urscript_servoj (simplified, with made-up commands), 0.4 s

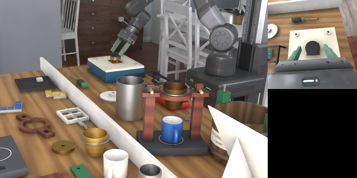R joints 53 40 91 56 38 84, 435 -377 905, 63 0 -78, 0 -100 -1, 80. Torso joints 453. Base. Camera 1314 1323 1403, -47 -81 -34, -87 49 4
servoj([0.9314, 0.7000, 1.5875, 0.9763, 0.6575, 1.4705])
rq_move(70)
set_torso([0.453])
set_base([0.000, 0.000, 0.0000])

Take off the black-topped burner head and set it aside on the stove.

servoj([0.9213, 0.7470, 1.5759, 1.0231, 0.6278, 1.4211])
set_base([0.000, 0.000, -0.0001])
